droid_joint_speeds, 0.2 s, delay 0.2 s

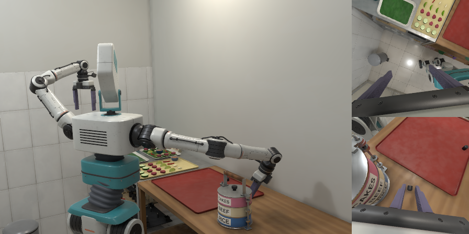R joints 45 82 -58 47 -62 91 -122, 339 -618 881, 6 46 -89, 99 -13 0, 32. L joints 13 138 11 96 142 -105 12, 299 395 1285, 0 0 -100, 0 -100 0, 128. Torso joints 392. Base. Camera -1226 -1109 1568, 86 49 -17, 49 -87 -3

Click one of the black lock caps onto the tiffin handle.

[-0.08, -0.16, -0.03, -0.21, 0.01, -0.10, -0.14, 0.75, 0.00, 0.00, 0.00, 0.00, 0.00, 0.00, 0.00, 0.00, 0.000, 0.000, 0.000, 0.00]
